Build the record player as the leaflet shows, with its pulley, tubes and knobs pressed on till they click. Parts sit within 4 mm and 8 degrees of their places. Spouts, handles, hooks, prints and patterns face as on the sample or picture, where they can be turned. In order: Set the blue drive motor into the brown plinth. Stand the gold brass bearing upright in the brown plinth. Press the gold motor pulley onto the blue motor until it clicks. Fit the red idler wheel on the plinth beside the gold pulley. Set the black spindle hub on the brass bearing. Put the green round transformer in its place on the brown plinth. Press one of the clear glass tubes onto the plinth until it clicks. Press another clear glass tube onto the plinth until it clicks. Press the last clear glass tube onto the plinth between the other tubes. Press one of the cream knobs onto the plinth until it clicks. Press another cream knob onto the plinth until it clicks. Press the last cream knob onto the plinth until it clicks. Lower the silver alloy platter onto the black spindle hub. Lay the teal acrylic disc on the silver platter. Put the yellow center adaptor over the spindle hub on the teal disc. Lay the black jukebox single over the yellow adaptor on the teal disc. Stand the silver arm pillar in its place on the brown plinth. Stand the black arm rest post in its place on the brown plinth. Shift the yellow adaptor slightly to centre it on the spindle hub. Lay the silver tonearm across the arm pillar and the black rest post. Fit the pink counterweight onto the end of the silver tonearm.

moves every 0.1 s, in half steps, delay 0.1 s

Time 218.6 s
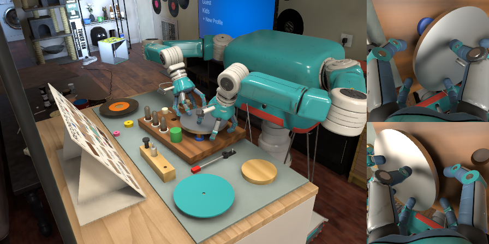C529 R499623494531583454530537588070t500458623i541500623m500541623r459500623e460588587 L516622467479591536406472517089t500552623i551500623m500450624r448500624e587582408

R482436505499496503500 L485478437493500495500
R458434510500490509500t500509500i492500500m500492500r508500500 L479488411488500491500
R429452517505486513500t500512500i488500500m500488500r512500500 L478500400486500492500
R411476521510484517500t500512500i488500500m500488500r512500500 L477508398484500493500
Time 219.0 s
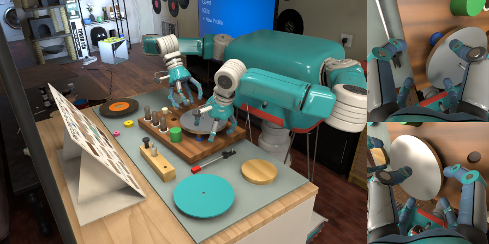C529 R494612495530584455526538589066t500460623i540500623m500540623r460500623e460583588 L513619455483593532405476518089t500552623i551500623m500449624r448500624e588581408

R404492522511482519500t500504499i495500499m500495499r505500499 L476512396484500493500
R404502522511480519500t500514495i482500494m500481493r519500493 L476512396484500493500
R403504523511480519500t500502500i498500500m500498500r503500500 L478512395484500493500
R403504523511480519500t500510497i487500496m500487496r513500496 L478514395484500493500
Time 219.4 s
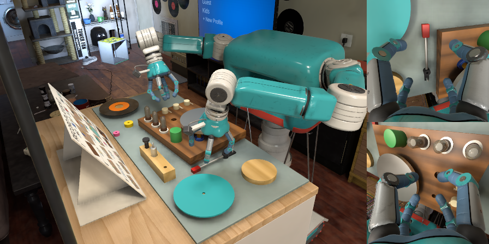C529 R471611501523591467506533594033t500476621i523500620m500522620r477500620e460581588 L507622429489597520403485521089t500552623i551500623m500449624r448500624e584580410

R404504522511480519500t500496502i505500503m500506503r494500503 L476516396484500493500
R406508521512478516500 L478524409484500493500
R406516521513478515500t500494502 L485532428484500493500
R419536518513482515500 L490534453484500493500
